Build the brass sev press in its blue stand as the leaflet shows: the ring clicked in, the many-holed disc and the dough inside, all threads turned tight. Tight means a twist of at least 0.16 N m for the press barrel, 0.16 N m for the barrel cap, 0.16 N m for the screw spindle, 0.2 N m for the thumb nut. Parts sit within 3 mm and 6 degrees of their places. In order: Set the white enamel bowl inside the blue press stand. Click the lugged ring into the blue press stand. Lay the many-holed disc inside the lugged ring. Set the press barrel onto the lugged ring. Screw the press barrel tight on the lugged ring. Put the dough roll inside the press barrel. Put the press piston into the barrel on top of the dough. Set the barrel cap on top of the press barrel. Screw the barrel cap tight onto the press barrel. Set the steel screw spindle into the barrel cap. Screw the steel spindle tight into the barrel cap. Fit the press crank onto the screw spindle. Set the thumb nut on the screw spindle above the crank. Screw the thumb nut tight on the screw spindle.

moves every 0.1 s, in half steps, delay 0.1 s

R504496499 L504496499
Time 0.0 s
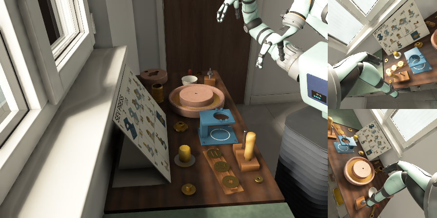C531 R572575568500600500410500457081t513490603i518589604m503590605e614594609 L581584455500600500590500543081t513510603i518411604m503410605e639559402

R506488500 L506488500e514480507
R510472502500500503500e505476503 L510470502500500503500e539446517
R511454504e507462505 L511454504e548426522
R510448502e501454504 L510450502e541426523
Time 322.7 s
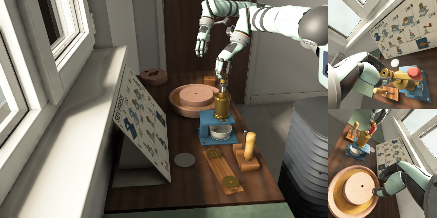C531 R539605541500600500445500417035t513516605i517563606m503563605e615574593 L548600469500600500581500559020t513478604i518445605m503446604e591547412

L503496497500608500500t501479494e480598406
L503498497500608500500t501481494i500515495m501505499
L503498497500608500500t500485496i500512496m501504499
L503496497500610500500t500489497i500510497m501502499
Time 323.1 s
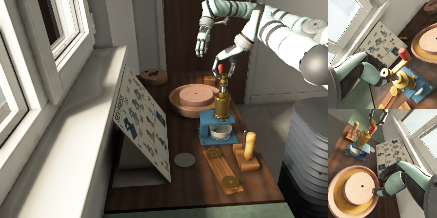C531 R539605541500600500445500417035t513516605i517563606m503563605e615575593 L548600469500600499599500485020t513477604i517445606m503446605e587565393

L503498497502608499500t500492498i499508498m500501499
L502498496502608499500t499494498i500506498
L502498496502608499500t499495499m500501500
L503498497502608499500e486544539
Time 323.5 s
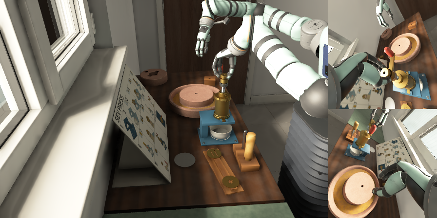C531 R539605541500600500445500417035t513516605i517563606m503563605e615575593 L548600469500600498557499418021t513478604i518444606m503445605e587581386

L503498497502610499500t500491498i499510497m500503499
R503496497 L503498497502608499500t500488497i499512497m500504499
L503498497502602499500
L502496499500592500500t500492498i499509498
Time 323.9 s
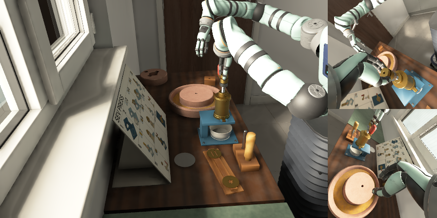C531 R539605542500600500445500417035t513516605i517563606m503563605e615575593 L548600469500600499479499402020t512477604i518444605m503445605e584586396

L502496499500554500500t501497499i500503499m500501499
L503498497500518500500t500501500i500499500m500499500
Lt500501500i500498500m500498500
Lt500502500i500498500m500497500
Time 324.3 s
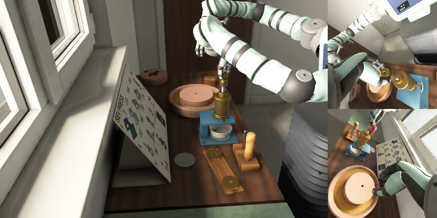C531 R539605542500600500445500417035t513516605i517563606m503563605e615575593 L548600469500600500439501421022t513478604i518443606m503445605e582582407

Lt500503500i500498500m500497500
L503496497t500503500i500497500m500497500
hold
Lm500498500
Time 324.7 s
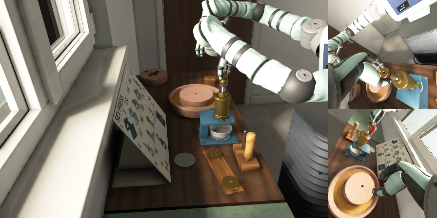C531 R539605541500600500445500417035t513516605i517563606m503563605e615575593 L548600469500600500439500420029t512481604i518439606m503441605e582582407

Lt500501500
Li500500499
hold
L503498497500496500500
L503498497500472500500
L504496499500444500500
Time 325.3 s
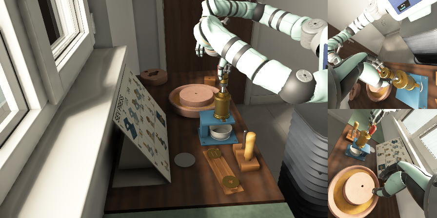C531 R539605542500600500445500417035t513516605i517563606m503563605e615575593 L548600469500600500443500418031t512482604i518439605m503439605e582582407

L505496496498418501500
L505496496501400502500e516520430
L503498497501394502500
L502496499501394502500
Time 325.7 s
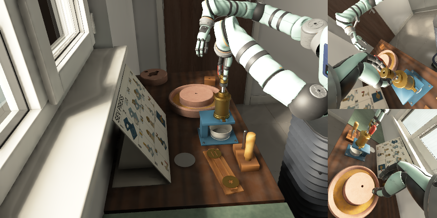C531 R539605541500600500445500417035t513516605i517563606m503563605e615574593 L548600468500600499504499400031t512482604i518438605m503439605e584586393

L503496500501392502500
L503496500503392500500e508454485
L503498500503394500500
L504498499501394502500
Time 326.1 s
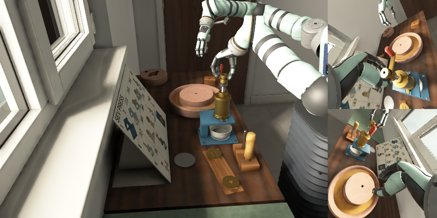C531 R539605541500600500445500417035t513516605i517563606m503563605e615574593 L548601469501600499576499435031t512482604i518438605m503439605e587578385

L503496497500392503500
L502494499498392501500
L503494500500392500500
L503496500500394500500t500498500i500501500m500503500
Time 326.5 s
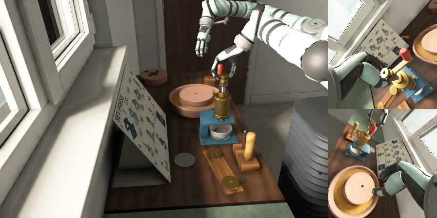C531 R539605541500600500445500417035t513516605i517563606m503563605e615575593 L548601469500600500600500510031t512482604i518438605m503439605e588561395

L502496499498398501500t500496500i500504500m500505500
L503494497498408501500t500496500
L503492497498444501500t500499500i500504500m500504500
L503494497500484500500t501501500i500504500
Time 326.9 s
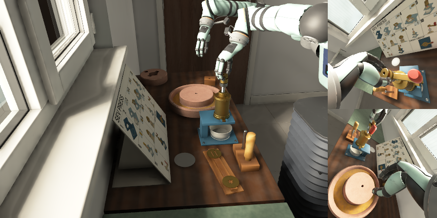C531 R539605542500600500445500417035t513516605i517563606m503563605e615575593 L548600469499600500569500572025t512480604i518442605m503444605e593545415

L503498497499524498500t501497500i500501500e487522476
L503498497499556498500t502483496i499508498m501505498
L503498497500582500500t503471489i499516494m501509496
L503498497502600499500t503470487i499518493m501509496
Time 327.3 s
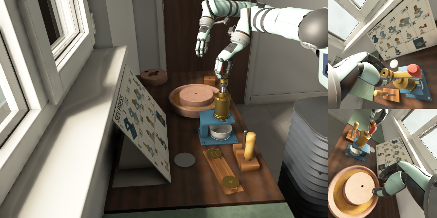C531 R539605541500600500445500417035t513516605i517563606m503563605e615575593 L548600469500600499585500552020t514477604i518444605m503446605e591548412

L502498496502608499500t502473489m500510496
L502498496503608500500t501476491i499516494
L502498496501608502500t500479493i500513496m501508497
L502496496500608500500t499483494i500511497m501506498e498592452
